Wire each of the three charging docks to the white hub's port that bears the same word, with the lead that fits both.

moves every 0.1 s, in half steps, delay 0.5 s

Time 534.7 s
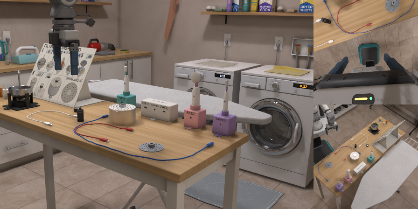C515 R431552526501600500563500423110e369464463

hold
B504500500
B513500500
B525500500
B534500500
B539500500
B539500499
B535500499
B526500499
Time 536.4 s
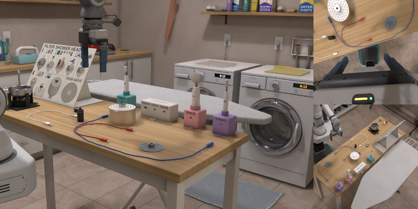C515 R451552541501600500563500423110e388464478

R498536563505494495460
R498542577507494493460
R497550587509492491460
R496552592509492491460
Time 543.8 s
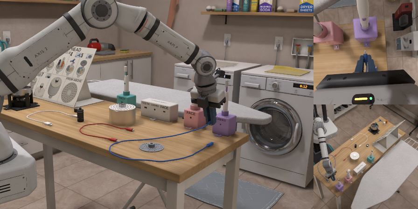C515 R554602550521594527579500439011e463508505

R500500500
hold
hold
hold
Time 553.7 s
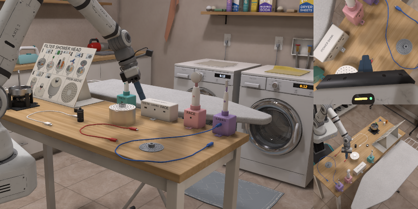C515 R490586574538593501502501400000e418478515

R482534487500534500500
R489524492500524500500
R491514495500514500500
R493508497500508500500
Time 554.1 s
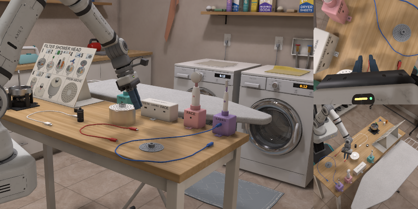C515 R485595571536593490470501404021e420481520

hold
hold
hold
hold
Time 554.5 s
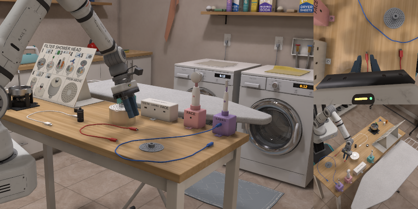C515 R482601569533593483452501412025e421484524

hold
R500516500
R500534500500500500497
R500542500
R498538500
R498528500
R500520500
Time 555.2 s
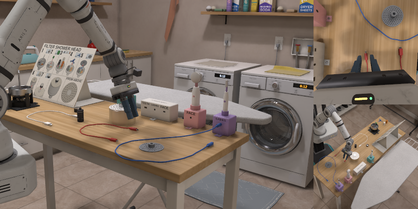C515 R482602569533593483451501413025e422485524

R500512500
R500506500
R500502500
hold
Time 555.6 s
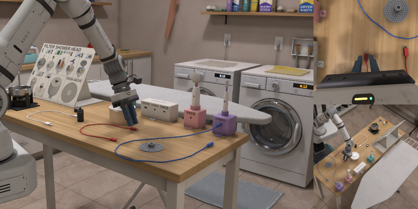C515 R481610569532593482451501413022e425488528

R500500500498500500478
hold
hold
hold
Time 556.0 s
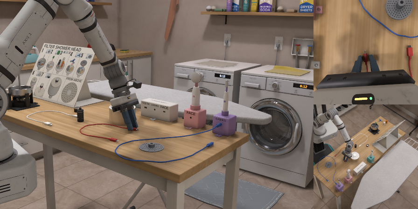C515 R481613569532593483451501413022e425489529

hold
hold
hold
hold
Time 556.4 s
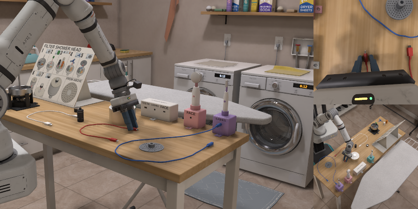C515 R481613569532593482451500413022e425489529

R502480500
R504456501500494500500
R509436505502476500500
R514426510500460500500
R521420515500450500500
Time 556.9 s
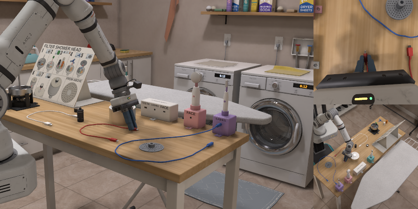C515 R481613569532593482451500413010e425489529

R527420518500446500500
R540430522500446500500
R553446528500444500500
R569476526500444500500
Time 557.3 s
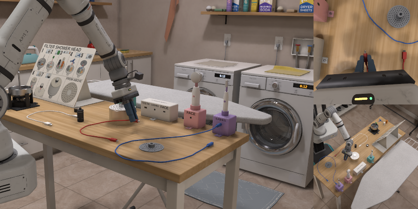C515 R483601570535593488466500406010e421483523

R577502516500444500500
R581518501500444500500
R579524488500444500500
R575526476500444500500
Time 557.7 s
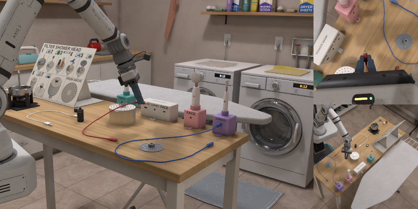C515 R490587574537593501501500400010e419479516

R572528470500444500500
R569532473500446500500
R563536478502452500500
R554544494502470498500
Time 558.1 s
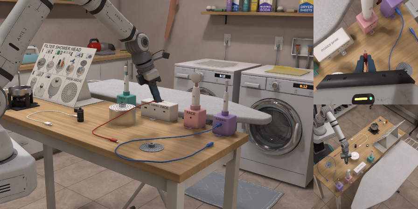C515 R509588576533593517546500411010e430483514

R542550508
R527540516
R517524516
R510510513
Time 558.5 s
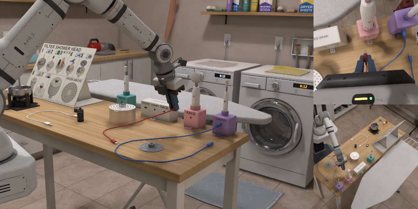C515 R524595570524593528576500435010e443491511

R505502509
hold
hold
R500500500
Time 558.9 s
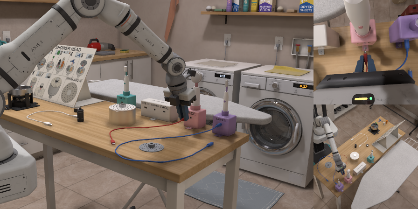C515 R531604572523593529579500439010e450498514

hold
hold
hold
R505498505
R508498511498498500500
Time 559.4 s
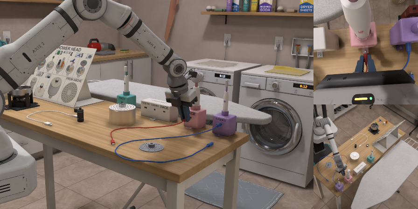C515 R532604573523593529579500439010e451499515

R508500513
R508500511500500500500
R507500509
R510500511
R510500513
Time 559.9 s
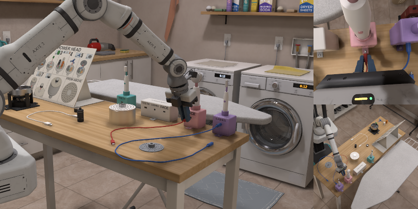C515 R532604574523593529579500439010e452501516

R512500514
R515500518
R517500520
R512500514
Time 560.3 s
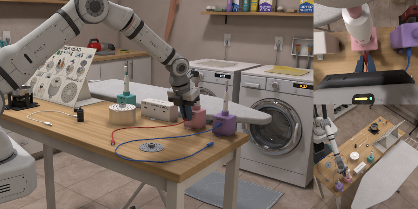C515 R533604576522593529579500439011e452502517

hold
hold
R510500511
R507500507
